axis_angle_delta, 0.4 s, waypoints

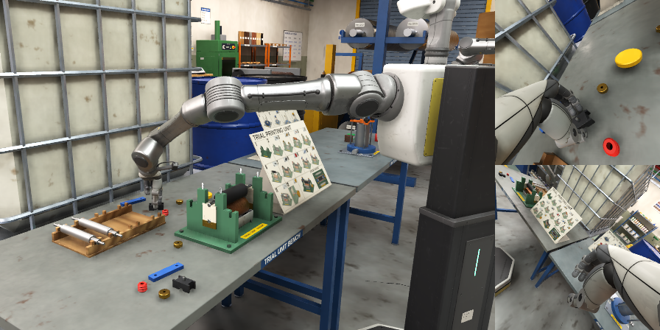R 407 -447 351, 0 0 -100, 57 82 0, 34, tips 14 26 134, 25 76 136, 7 76 136, -11 76 131. L 528 728 23, 0 0 -100, -96 27 0, 35, tips 15 -26 134, 26 -78 135, 7 -78 135, -11 -44 71. Base. Camera -851 1033 539, 87 -41 -26, -42 -91 2

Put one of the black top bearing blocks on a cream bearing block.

right position: 0.0 0.0 0.0; gripper: 3.4; thumb: 0.0 0.0 0.0; middle: 0.0 -0.1 0.0
left position: 0.0 0.0 0.0; rotation: 0.89 0.00 0.45 0.1; gripper: 2.0; thumb: 0.1 -0.6 0.0; index: 0.0 0.9 0.0; middle: 0.0 1.1 0.0; ring: 0.0 0.0 0.1
base: 0.0 0.0 0.0
